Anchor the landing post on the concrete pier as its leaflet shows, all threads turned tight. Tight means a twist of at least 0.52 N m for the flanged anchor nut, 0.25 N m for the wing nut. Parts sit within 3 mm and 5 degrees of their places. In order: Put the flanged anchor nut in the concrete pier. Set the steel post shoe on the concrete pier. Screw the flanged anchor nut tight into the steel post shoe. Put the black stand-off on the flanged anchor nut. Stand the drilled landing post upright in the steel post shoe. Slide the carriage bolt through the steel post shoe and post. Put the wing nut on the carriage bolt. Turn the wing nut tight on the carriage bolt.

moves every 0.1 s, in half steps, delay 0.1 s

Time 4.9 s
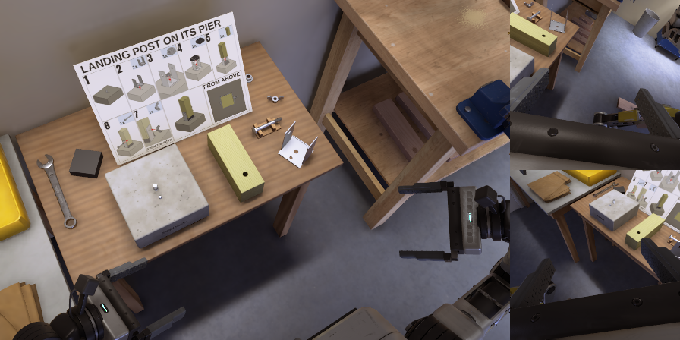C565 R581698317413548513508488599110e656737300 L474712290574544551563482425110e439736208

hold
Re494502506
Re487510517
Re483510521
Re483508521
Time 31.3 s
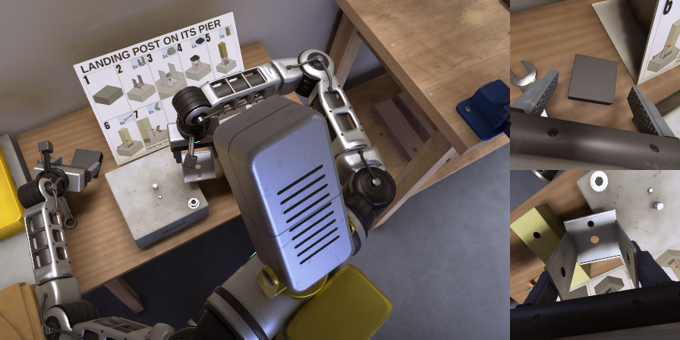C565 R480748372501600500403501477077e544704403 L405777381510571570599500486089e427742276

R403512460498468502500
R419512465498472502500
R442510476500480502500
R469506488500490502500
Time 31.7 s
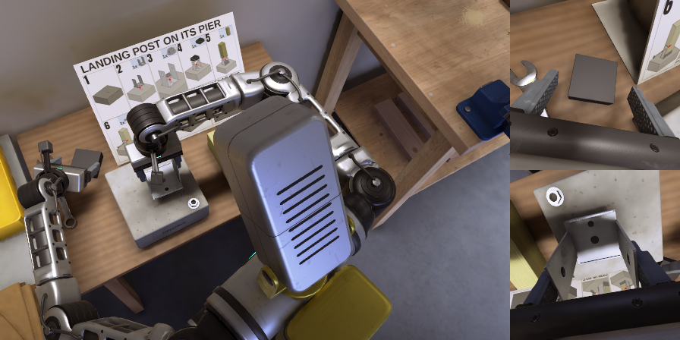C565 R460751363501600500410501456077e525704393 L405777381510571570599500486089e427742276

hold
L500500500
hold
hold
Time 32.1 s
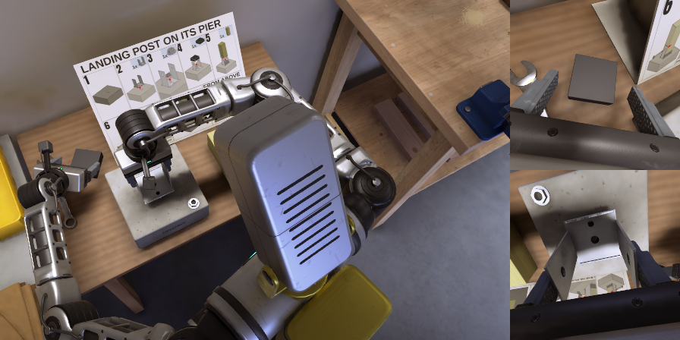C565 R456752361500600501412500452077e522705391 L405777381510571570599500486089e427742276

R502504502
R502510504
R502518504
R500520502
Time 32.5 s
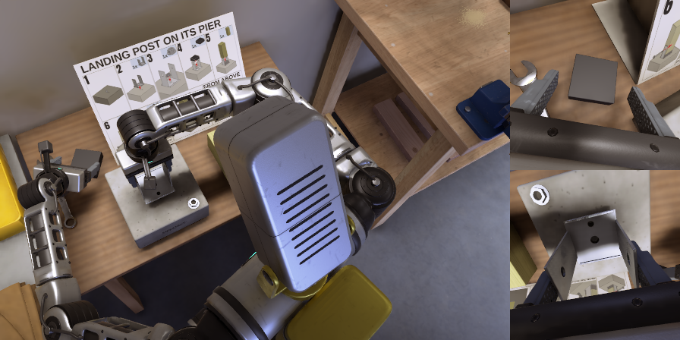C565 R457753362500600501412500452077e522705391 L405777381510571570599500486089e427742276

R500512500
hold
hold
R500506500
R500514500
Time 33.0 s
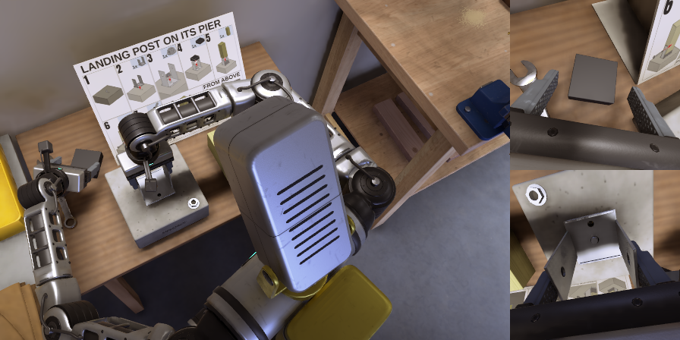C565 R457756362500600500412500452077e522707391 L405777381510571570599500486089e427742276

R500518500
R500516500
R500510500
hold
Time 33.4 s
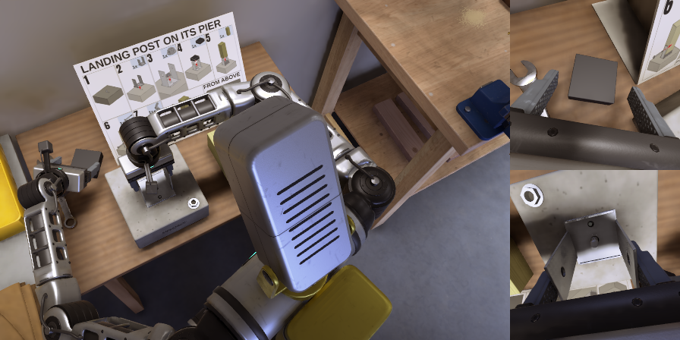C565 R457760362500600500412500452077e522709391 L405777381510571570599500486089e427742276

hold
R500504500500500500519
hold
hold
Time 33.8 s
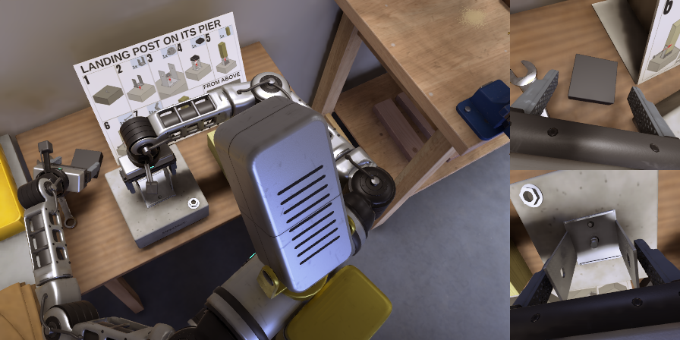C565 R457760362500600500412500452096e522709391 L405777381510571570599500486089e427742276

hold
R502498500
R500482500
R500464500
R500442498
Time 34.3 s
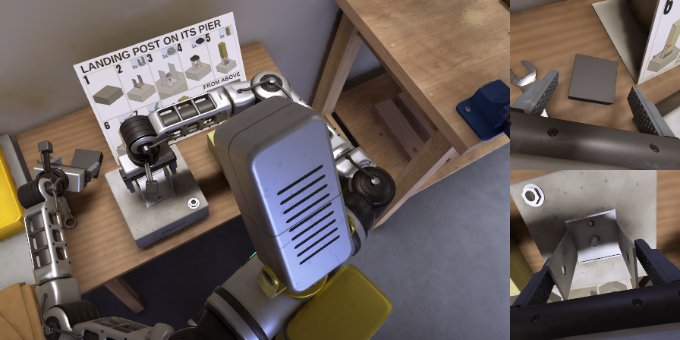C565 R457758362500600500412500452096e523708391 L405777381510571570599500486089e427742276

R502428498500500500492
R512424495500498500500
R527438490500496498470
R553486484500490500500
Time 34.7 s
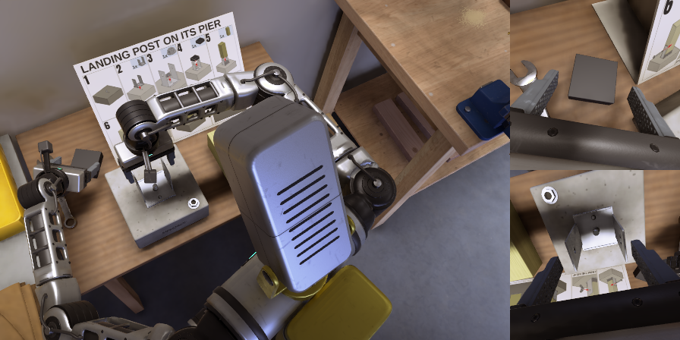C565 R459743361500600500413500451073e523701391 L405777381510571570599500486089e427742276

R575538477500486500480
R582570474500484498500
R574576475498484498500
R557566480498486500500
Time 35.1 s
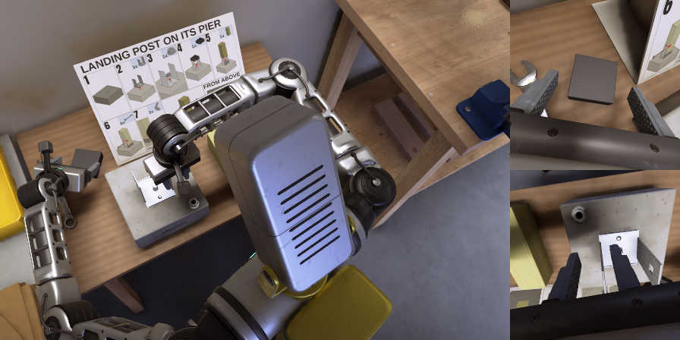C565 R474751356500600501419500442038e531704397 L405777381510571570599500486089e427742276

R537550487500490500500
R518528495
hold
R500500500
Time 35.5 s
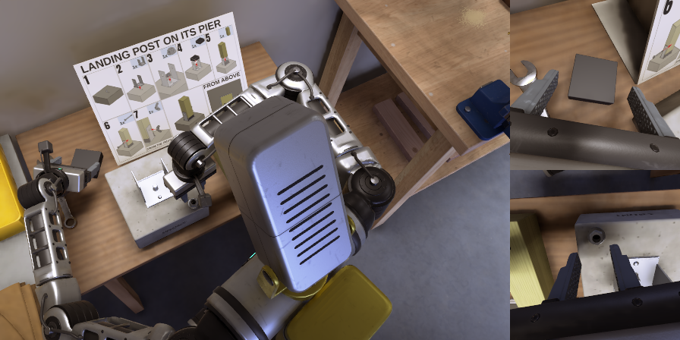C565 R481760354500600500422500437038e536710400 L405777381510571570599500486089e427742276

hold
R500502498
R500518494500504500500
R499532490500508500500
R499536492
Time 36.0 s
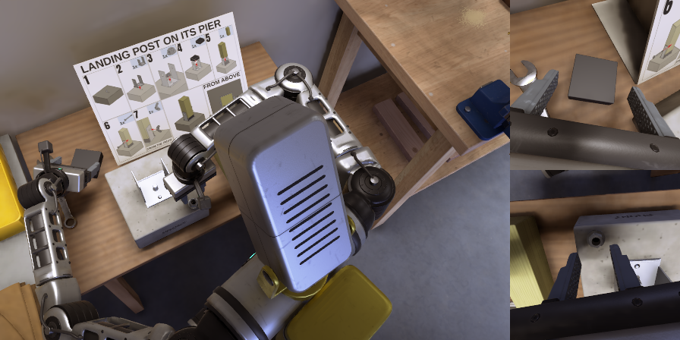C565 R481762353500600500421500439038e536711400 L405777381510571570599500486089e427742276

R500532496
R500530500
R500526500
R500516500
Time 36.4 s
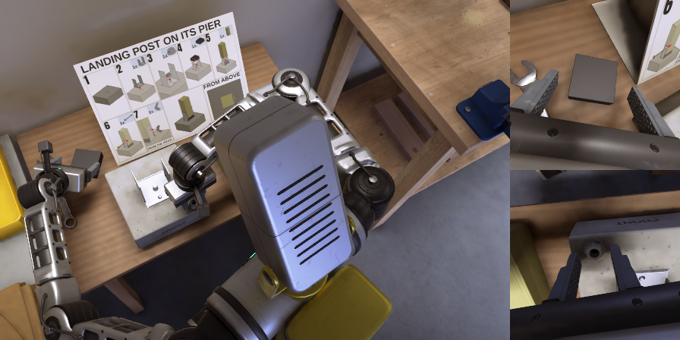C565 R481769353500600500420500440038e536715399 L405777381510571570599500486089e427742276

R500506500
hold
R500500500500500500462
hold
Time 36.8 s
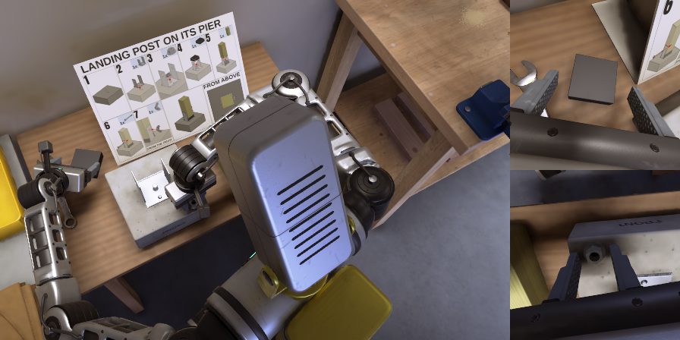C565 R481771353500600500420500440035e536716399 L405777381510571570599500486089e427742276

hold
hold
R500496500
R500480500
R500462500
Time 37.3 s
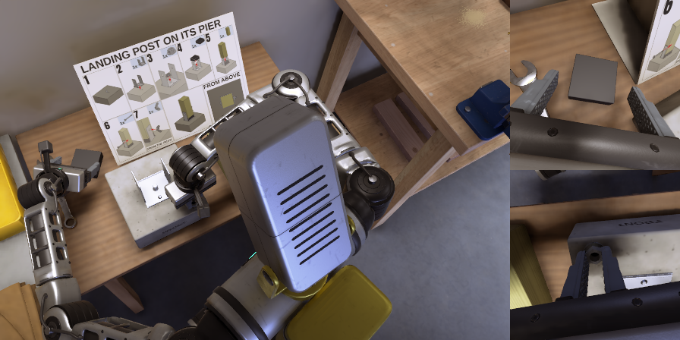C565 R481771353500600500420500440018e536716399 L405777381510571570599500486089e427742276

R500454500
R500458500
R502474500
hold
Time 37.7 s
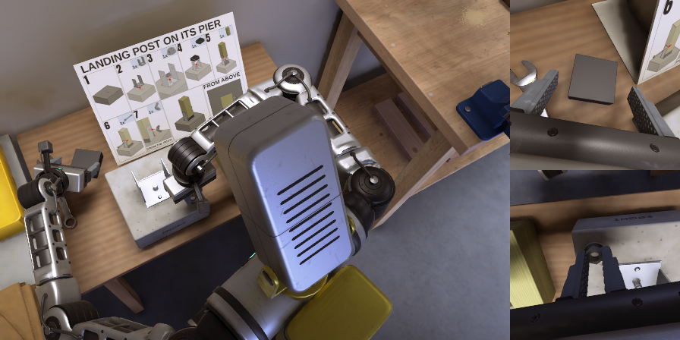C565 R481762353500600500420500440018e535712400 L405777381510571570599500486089e427742276

hold
hold
R492482503500494500500
R484460505500484500500
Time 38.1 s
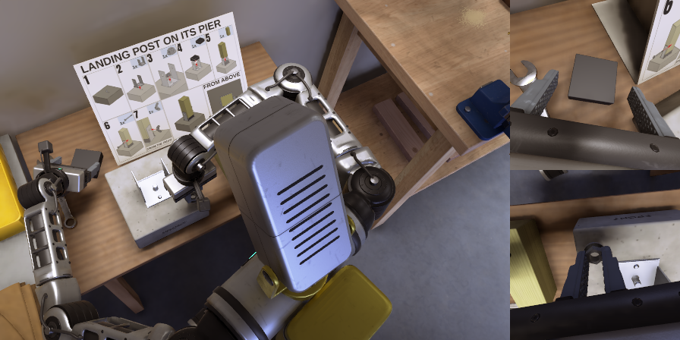C565 R481760353500600500420500440018e535711400 L405777381510571570599500486089e427742276

R479436509500474500500
R475418510500468500500
R475410510500466500500e485438489
R475410510500466498500e487424485
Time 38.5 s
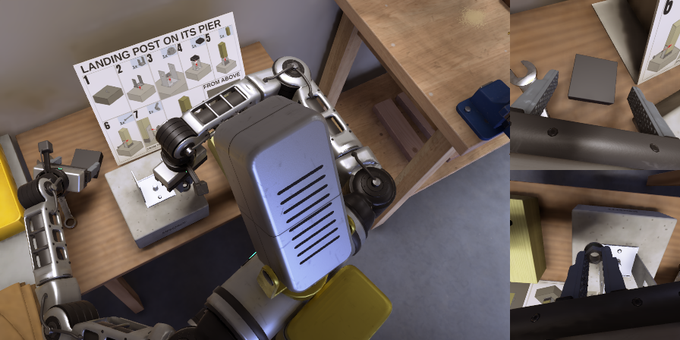C565 R476745354500600500434500425018e533704398 L405777381510571570599500486089e427742276

R475408510500464498500e491416481
R473410510500464500500e492420476
R469416512500466500500e490432473
R465430514500466500500e486444469
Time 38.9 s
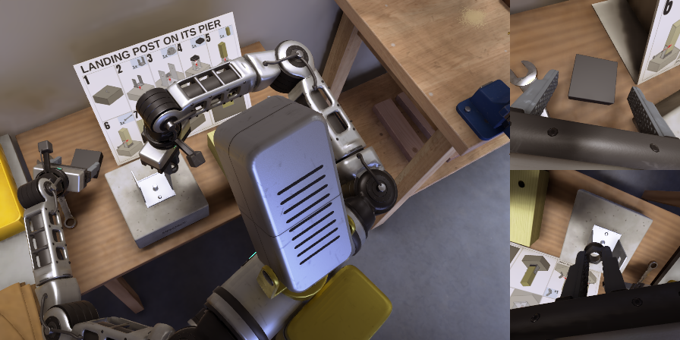C565 R470725357501600500456500410018e530687394 L405777381510571570599500486089e427742276

R459466517500464500500e482464471
R457508517500464500500e477494480
R463548515500464500500
R475576510500466502500
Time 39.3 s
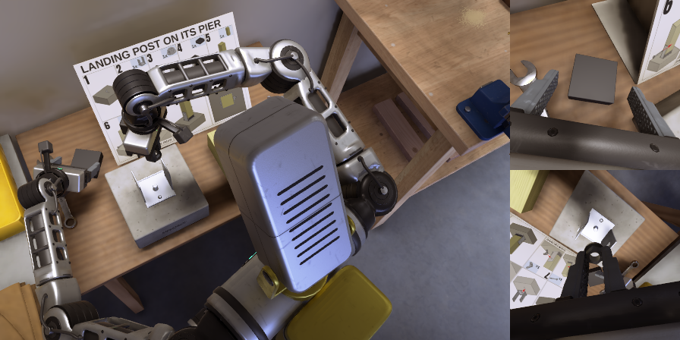C565 R461721360501600500482500402018e526680388 L405777381510571570599500486089e427742276

R484590507500466502500
R488594505500464500500
R490596503500464500500
R494592502500466500500
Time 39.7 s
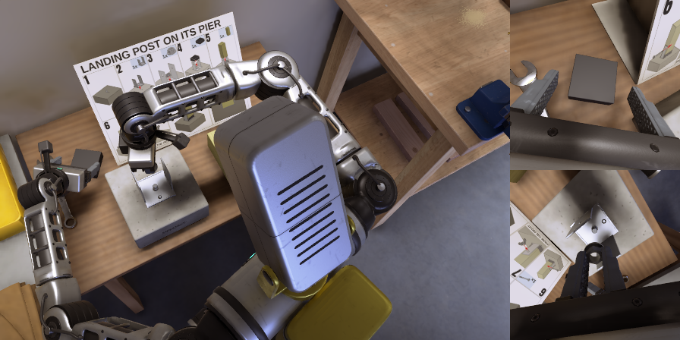C565 R458741361501600500509500400018e523690390 L405777381510571570599500486089e427742276

R496574502500474500500
R496552500500482500500
R498526500500490500500
R500508500
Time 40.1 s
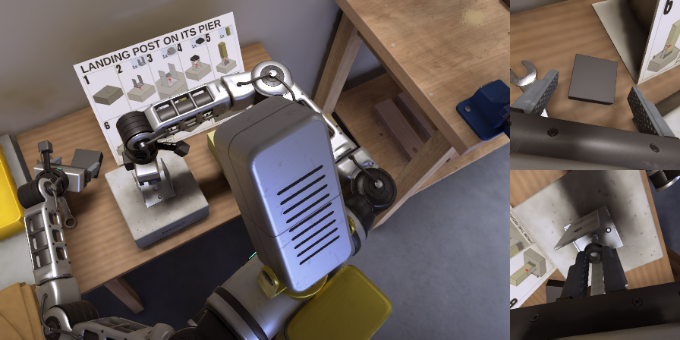C565 R457755362502600500527500404018e522699390 L405777381510571570599500486089e427742276

hold
hold
R500514500
R500530500500498500500
R500536498
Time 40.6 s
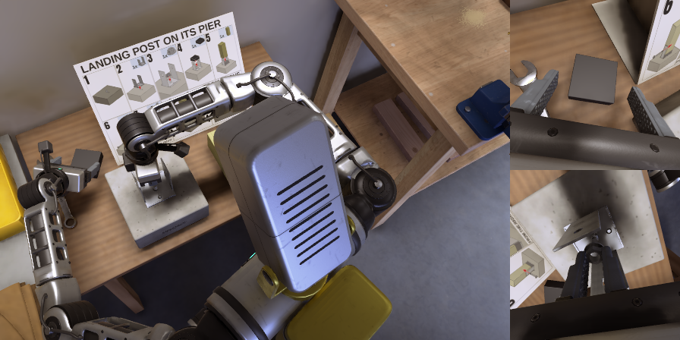C565 R457757362502600500527500404018e522700391 L405777381510571570599500486089e427742276

R500534498
R500528500
R500518500
R500514500
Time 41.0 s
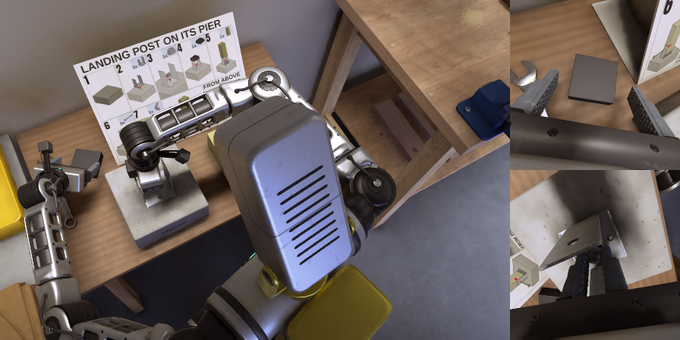C565 R457764362502600500528500404018e522704391 L405777381510571570599500486089e427742276

R500514500
R500516500
R500514500
R500508500
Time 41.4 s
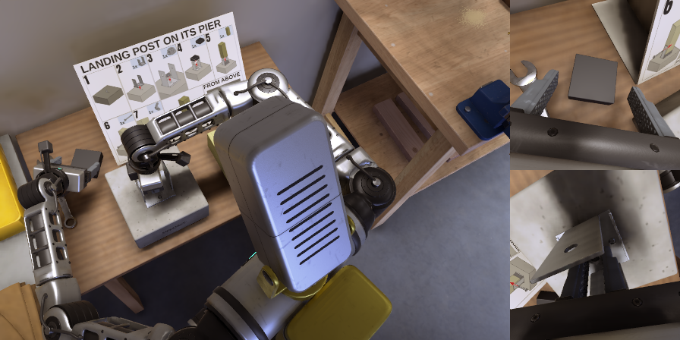C565 R457767362502600500528500404018e522705390 L405777381510571570599500486089e427742276

hold
hold
R502500498500544500507
R502500498500588500500
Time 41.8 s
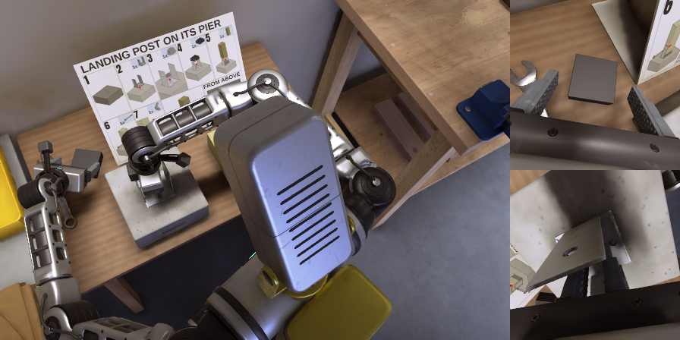C565 R457768362501600500528500404018e522706390 L405777381510571570599500486089e427742276

R502500498500606500500
R502500498500608500500
R502500498502608500500
R502500496502606500500
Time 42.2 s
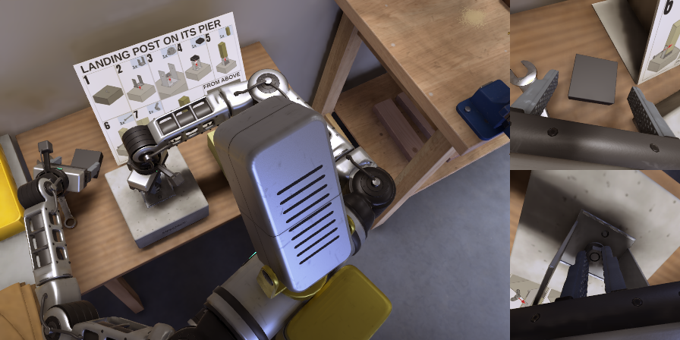C565 R457768362501600500457500410018e522706391 L405777381510571570599500486089e427742276

R500500496500606500500
R500500496500608500500
R500500496500608500500
R500500496500608500500
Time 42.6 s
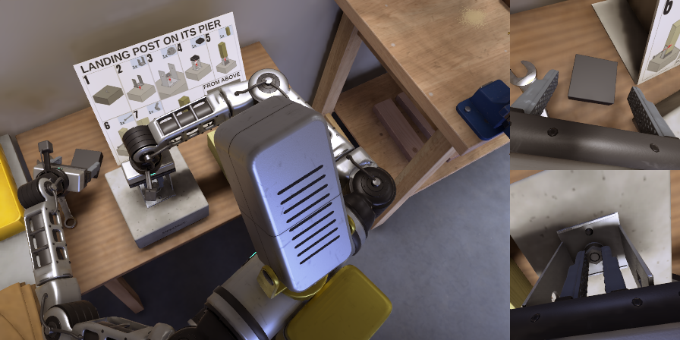C565 R457769362501600500405501468018e522706391 L405777381510571570599500486089e427742276

R500500496500608500500
R498500496500608500500
R498500496500608500500
R498500496502606500500
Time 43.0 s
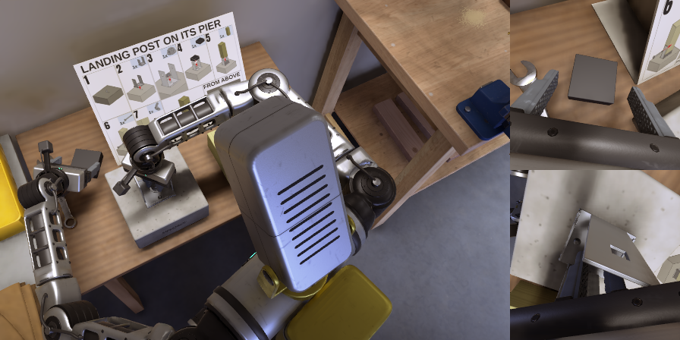C565 R457769362501600500411501546018e522706391 L405777381510571570599500486089e427742276

R498500496500608500500
R496500496500608500500
R496500496500608502500
R496500496500608502500
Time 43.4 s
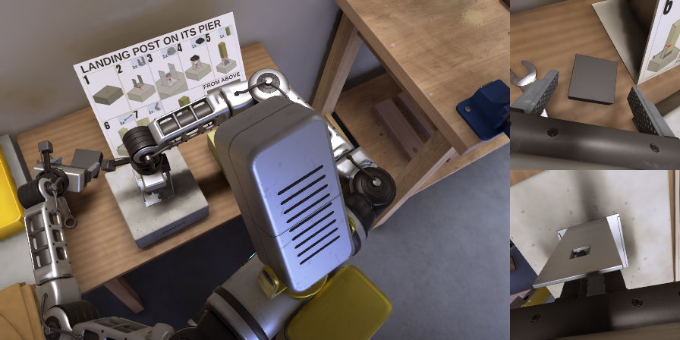C565 R457769362502600500472500596018e522705391 L405777381510571570599500486089e427742276

R496500498502608502500
R496500498502608500500
R496500498500608500500
R496500498500610500500
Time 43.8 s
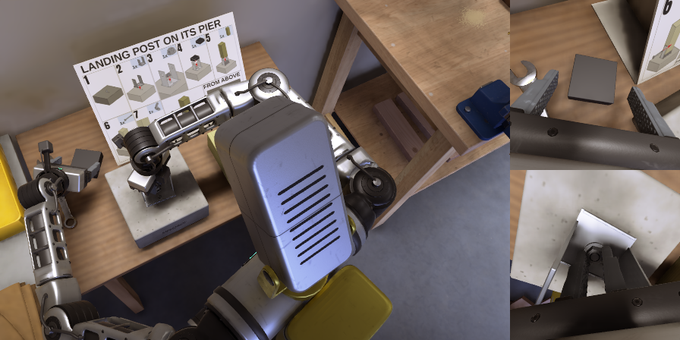C565 R457769362501600500549499587018e522705391 L405777381510571570599500486089e427742276

R496500500500610500500
R498500500500608498500
R498500500500608500500
R498500500500602498500
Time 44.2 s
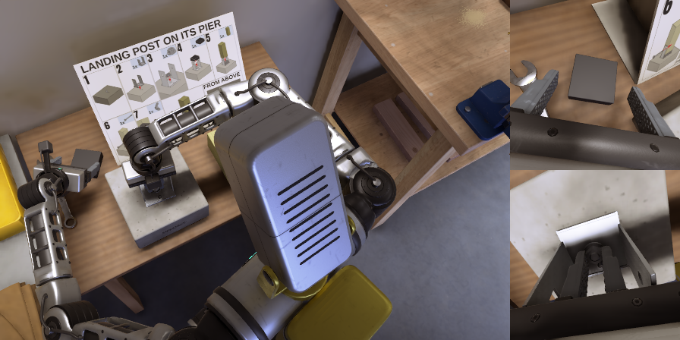C565 R457769362501600500597499525019e522705391 L405777381510571570599500486089e427742276

R498500500500564498500
R498500500500524500510
hold
hold
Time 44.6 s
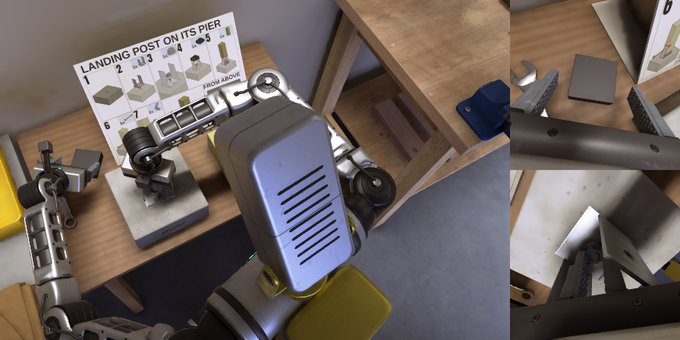C565 R457769361501600500597500477029e522705391 L405777381510571570599500486089e427742276

hold
R502500500500492498500
R500500500500454498500
R500500500498416500500
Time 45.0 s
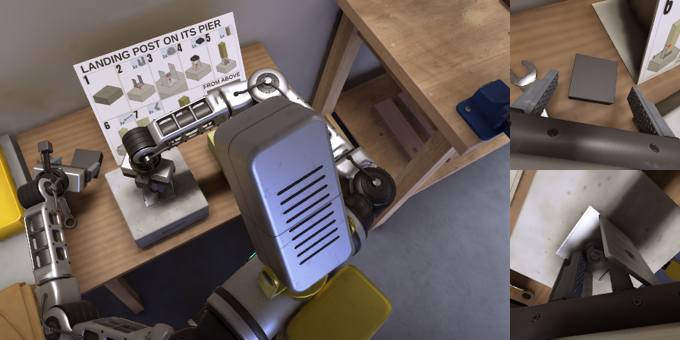C565 R457769362501600500598499479029e522705390 L405777381510571570599500486089e427742276

R500500500498398500500
R500500500498394500500
R500500500498392500500
R500500500500392500500
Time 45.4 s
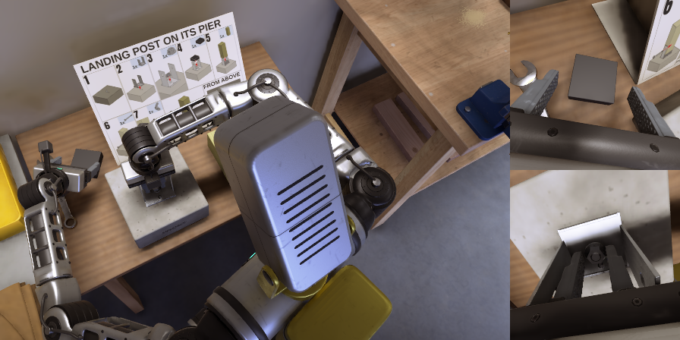C565 R457769362501600500588499547029e522706390 L405777381510571570599500486089e427742276

R500500500500394500500
R500500500498394500500
R500500500498394500500
R500500500498394500500
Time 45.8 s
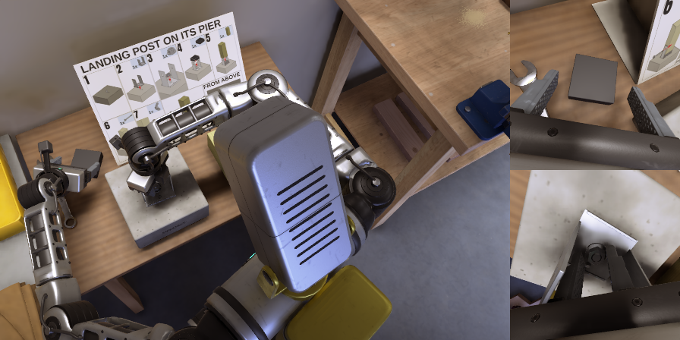C565 R457769362501600500527499596029e522706390 L405777381510571570599500486089e427742276

R500500500498392500500
R500500500498392500500
R500500500500394502500
R500500500500394502500
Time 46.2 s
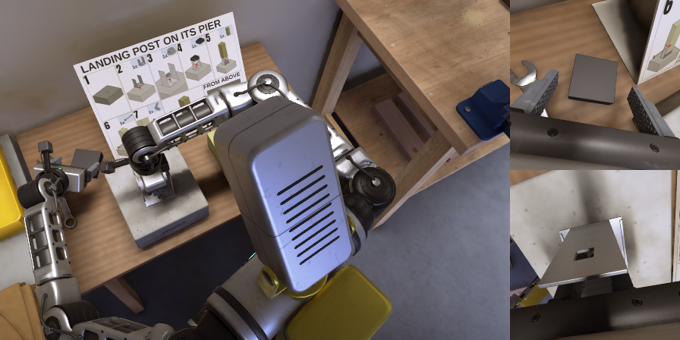C565 R457768362501600500449501586029e522707391 L405777381510571570599500486089e427742276

R500500500498394500500
R500500500498394498500
R500500500500394500500
R500498500500394500500
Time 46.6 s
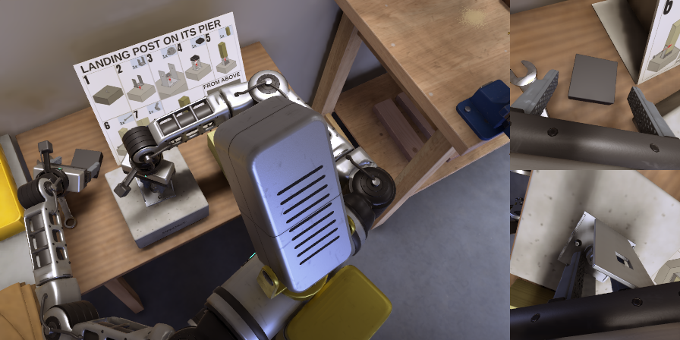C565 R457769362501600500403501523029e522707391 L405777381510571570599500486089e427742276

R500498500498392500500
R500500500498392500500
R500500500498394500500
R500500500500394500500
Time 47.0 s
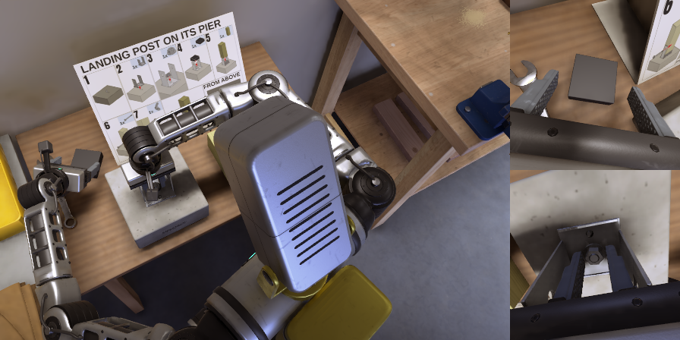C565 R457768362501600500416501445029e522707391 L405777381510571570599500486089e427742276

R500500500500394500500
R500500500500394500500
R500500500498394500500
R500500500498400500500
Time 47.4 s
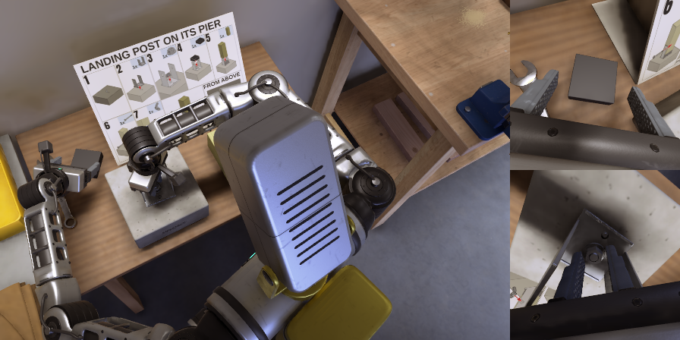C565 R457768362501600500481500402029e522707391 L405777381510571570599500486089e427742276

R500500500500438500500
R500500500500478500500
hold
hold
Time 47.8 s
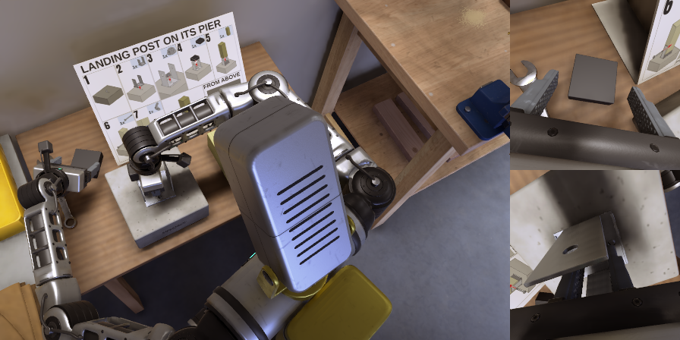C565 R457768361501600500528499404029e522707391 L405777381510571570599500486089e427742276

R500500500500500500487
hold
hold
hold
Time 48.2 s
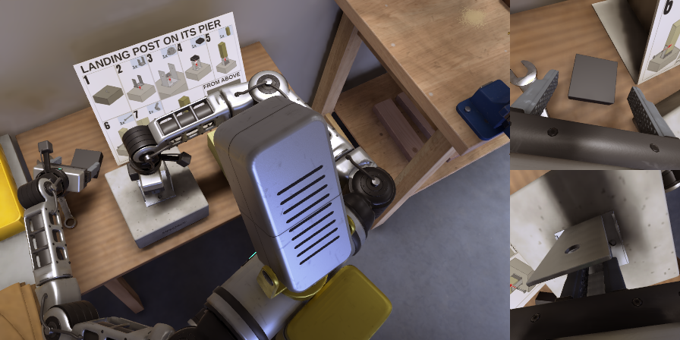C565 R457768362501600500529499404018e522707391 L405777381510571570599500486089e427742276

R500500498500508500500
R500500498500546500500
R500500498500586500500
R500500498500604500500
